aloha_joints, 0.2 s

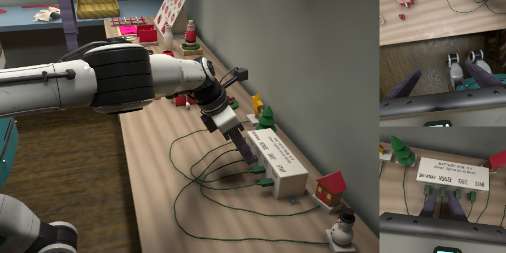R joints 95 6 -116 67 -105 56 -108, 660 -35 53, 50 -1 -87, -1 -100 0, 32. L joints 138 60 -99 128 -51 101 -110, 282 231 299, 0 0 -100, 0 -100 0, 128. Torso joints 233. Base. Camera 338 -700 568, 22 83 -51, 97 -26 0
[2.400, 1.050, -1.720, 2.237, -0.890, 1.762, -1.915, 1.00, 1.656, 0.107, -2.028, 1.166, -1.840, 0.972, -1.882, 0.25, 0.233, 0.000, 0.000, 0.000]

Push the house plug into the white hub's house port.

[2.400, 1.050, -1.720, 2.238, -0.890, 1.762, -1.915, 1.00, 1.725, 0.148, -2.014, 1.292, -1.838, 1.024, -1.825, 0.25, 0.233, 0.000, 0.000, 0.000]
